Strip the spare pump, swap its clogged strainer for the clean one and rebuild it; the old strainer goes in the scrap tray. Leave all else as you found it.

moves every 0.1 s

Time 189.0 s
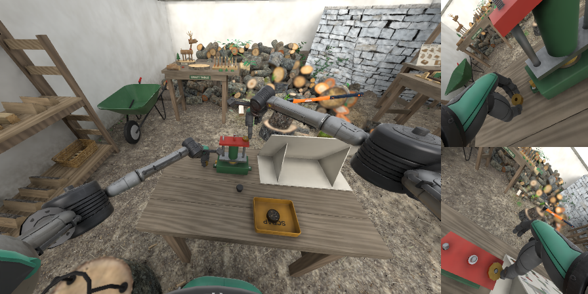C542 R531598393500600499509501600089t514491623i523594625m506594625r490540566l478539560e576545297 L478639380500600501489501401021t515471624i524434625m506435624r490457556l478458551e421579291 E505540

R501509489t515523499
Rt509509499
Rt505500500
Rt502494501
Rt500488501
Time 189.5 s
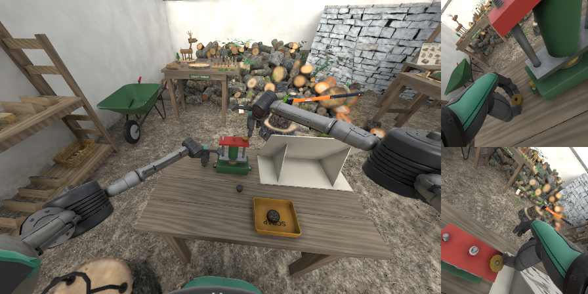C542 R533600388500600500510500599060t524519624i523594625m506594625r490540566l478539560e579546294 L478639379500600500489500401021t515471624i524434625m506435624r490457556l478458551e421578290 E505540

Rt498484501
Rt497482500
Rt496480499
Rt498481498
Rt499483498
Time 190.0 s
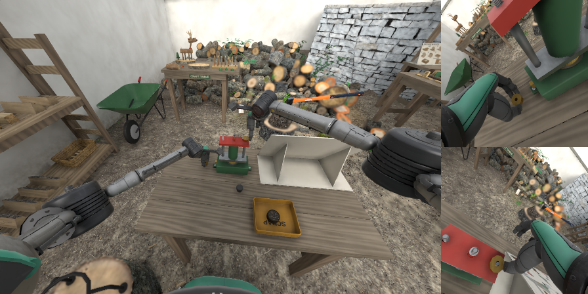C542 R532600388500600500510500599077t517502624i523594625m506594625r490540566l478539560e579546294 L478639379500600500489500401021t515471624i524434625m506435624r490457556l478458551e421578290 E505540

R495499498t500488498
R492499498
R491499497t500499500
R493500497t501503501
R496500497t502505501
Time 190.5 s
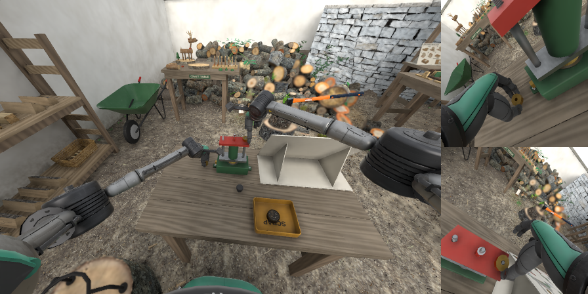C542 R530600387500600500510500599089t513490622i523594625m506594625r490540566l478539560e579546294 L478639379500600500489500401021t515471624i524434625m506435624r490457556l478458551e421578290 E505540

Rt504506501
Rt505506501
Rt505506502
Rt505506502
R495500501t506507502 Lt502489498i498508498
R486500500t507508501
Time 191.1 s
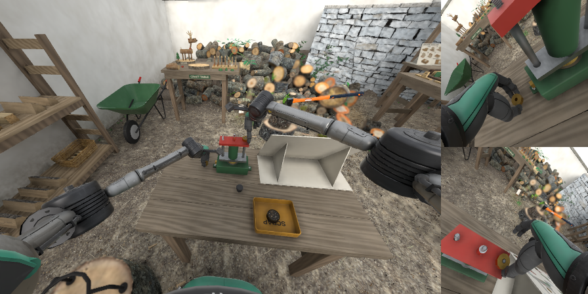C542 R529600387500600499510501599085t512494624i523594625m506594625r490540566l478539560e578546294 L478639379500600500489500401021t515471624i523434625m506435624r490457556l478458551e421578290 E505540

R478500503t508509501
R479500514t509511502
R489499524t510513502
R504498528t513517503
R521501520t503516501
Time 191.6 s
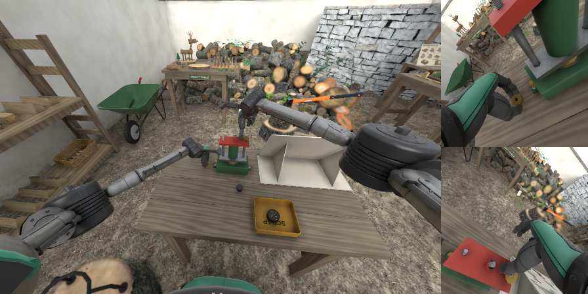C542 R523600392500600500510500600080t520499625i523594625m506594625r490540566l478539560e569545298 L478639380500600500489500401021t516471624i523434625m506436624r490457556l478458551e421578291 E505540

R527501501t498502500
R524499487t495495499
R514499487t494492499
Rt495493499
hold
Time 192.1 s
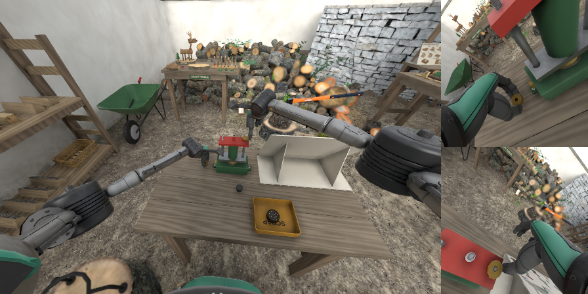C542 R532600391500600500510500599078t516501624i523594625m506594625r490540566l478539560e576545295 L478639380500600500489500401021t516471624i523434625m506436624r490457556l478458551e420578291 E505540

Rt499498500
Lt500488497
hold
R501499498
R500498498t501501500
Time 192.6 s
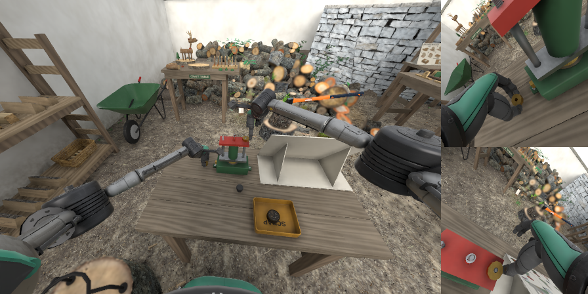C542 R532600391500600500510500599080t514499624i523594625m506594625r490540566l478539560e576545295 L478639379500600500489500401021t515471624i523434625m506436624r490457556l478458551e421578290 E505540

R500499498
hold
hold
hold
R496499493
R491499487
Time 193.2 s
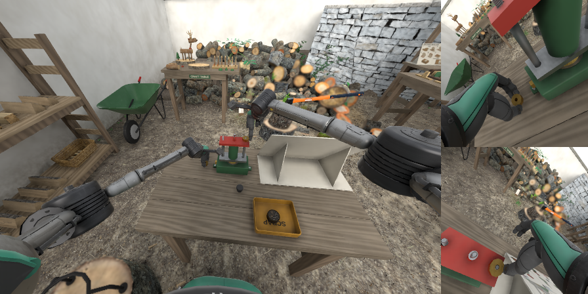C542 R532600389500600500510500599078t513501624i523594625m506594625r490540566l478539560e578545294 L478639379500600500489500401021t515471624i523434625m506436624r490457556l478458551e421578290 E505540

R486499487
R484499491t503498500
R486499494t507495500
Rt510494501
Rt513495501
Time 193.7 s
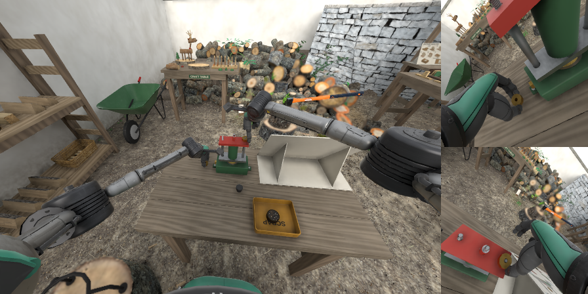C542 R528600386500600500510500600081t507498623i523594625m506594625r490540566l478539560e578545294 L478639379500600500489500401021t515471624i523434625m506436624r490457556l478458551e420578290 E505540

Rt515498501
Rt515501501
Rt509504501
R498500503t505506501
R494500504t501507501
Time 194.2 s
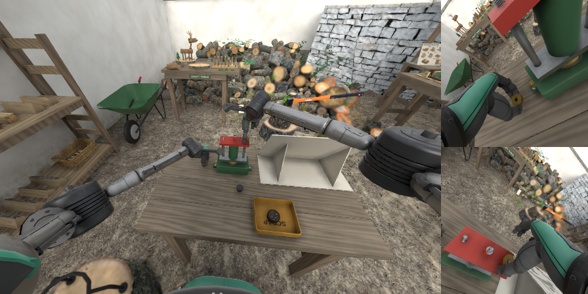C542 R526600386500600500510500599085t523494624i523594625m506594625r490540566l478539560e578545295 L478639379500600500489500401021t515471624i523434625m506436624r490457556l478458551e421578290 E505540

R491499506t498508501
R491499508t496508501
R495499508t495507501
R498500504t494506500
R500500501t494503500
